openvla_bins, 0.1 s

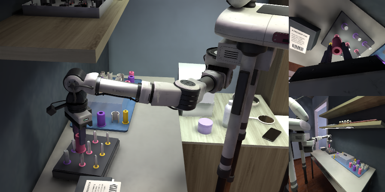R -226 150 1028, -4 89 45, -63 -37 68, 30. Base. Camera 1555, 3 -89 -46

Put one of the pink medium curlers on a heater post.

128 134 130 128 128 128 47 128 128 128
